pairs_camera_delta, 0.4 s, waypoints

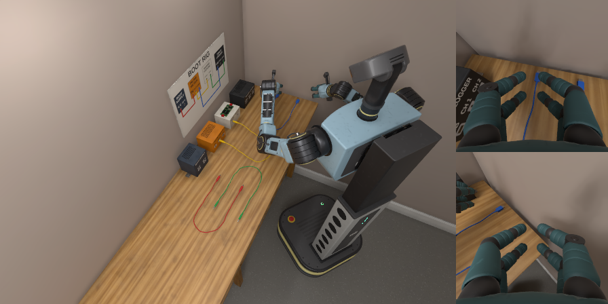R 480 -333 1426, -22 -22 95, 94 -32 14, 16, tips 19 -16 131, 19 16 131, -19 16 131, -19 -16 131. L 261 -363 1506, 27 -18 95, 95 19 -23, 18, tips 19 17 131, 19 -17 131, -19 -17 131, -19 17 131. Base. Camera 1945, -8 -59 -80

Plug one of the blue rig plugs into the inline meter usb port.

R: position x=+0 y=+0 z=+0 grip=+1 thumb thumb_x=+0 thumb_y=+0 thumb_z=+1 index index_x=+0 index_y=+0 index_z=+0 middle middle_x=+0 middle_y=+0 middle_z=+0 ring ring_x=+0 ring_y=+0 ring_z=+0 | L: position x=+21 y=-2 z=+34 rotation rx=+5.8 ry=+8.5 rz=+7.7 grip=+1 index index_x=+0 index_y=+0 index_z=+0 middle middle_x=+0 middle_y=+0 middle_z=+0 ring ring_x=+0 ring_y=+0 ring_z=+0 | base forward=+0 left=+0 turn_left=+0.0
